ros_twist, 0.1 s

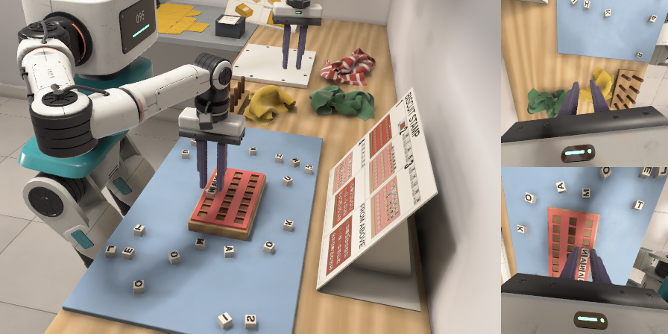R 391 -238 80, 1 -1 -100, -100 3 -1, 27. L 501 226 201, 0 0 -100, -97 -23 0, 27. Base. Camera 602 -1035 664, -13 83 -55, 98 19 5

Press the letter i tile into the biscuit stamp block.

right_twist: {linear: {x: 0.047, y: -0.134, z: 0.014}, angular: {x: 0.00, y: 0.00, z: -0.38}}
right_gripper: {position: 0.027}
left_twist: {linear: {x: 0.000, y: 0.000, z: 0.000}, angular: {x: 0.00, y: 0.00, z: 0.00}}
left_gripper: {position: 0.027}
cmd_vel: {linear: {x: 0.000, y: 0.000}, angular: {z: 0.00}}
